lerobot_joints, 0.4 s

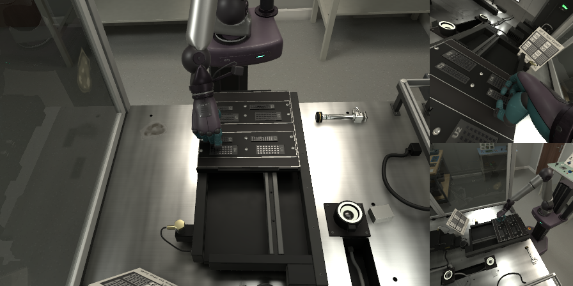R joints 21 23 -1 113 63 19 -68, 531 -105 938, 2 17 -99, 99 -12 0, 6, tips 18 31 107, 18 60 108, 7 45 63, -10 43 56, -22 42 51. Torso joints 653. Base. Camera 1159 -148 1706, -63 3 -78, 12 99 -6
{"j1.pos": 20.8, "j2.pos": 22.8, "j3.pos": -1.3, "j4.pos": 113.2, "j5.pos": 62.5, "j6.pos": 19.4, "j7.pos": -67.6, "grip.pos": 6, "thumb_x.pos": 18.2, "thumb_y.pos": 31.4, "thumb_z.pos": 107.3, "index_x.pos": 18.3, "index_y.pos": 59.8, "index_z.pos": 108.1, "middle_x.pos": 6.6, "middle_y.pos": 45.3, "middle_z.pos": 63.0, "ring_x.pos": -10.0, "ring_y.pos": 43.0, "ring_z.pos": 55.6, "little_x.pos": -21.9, "little_y.pos": 41.7, "little_z.pos": 51.0, "t1.pos": 653.4, "forward.pos": 0.0, "left.pos": 0.0, "turn_left.pos": 0.0}

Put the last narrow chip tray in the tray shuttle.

{"j1.pos": 20.8, "j2.pos": 22.7, "j3.pos": -1.3, "j4.pos": 113.2, "j5.pos": 62.5, "j6.pos": 19.4, "j7.pos": -67.6, "grip.pos": 3, "thumb_x.pos": 18.1, "thumb_y.pos": 32.4, "thumb_z.pos": 107.3, "index_x.pos": 18.3, "index_y.pos": 58.8, "index_z.pos": 108.1, "middle_x.pos": 6.7, "middle_y.pos": 44.4, "middle_z.pos": 63.5, "ring_x.pos": -10.1, "ring_y.pos": 43.2, "ring_z.pos": 55.2, "little_x.pos": -21.5, "little_y.pos": 41.7, "little_z.pos": 51.1, "t1.pos": 653.4, "forward.pos": 0.0, "left.pos": 0.1, "turn_left.pos": 0.0}
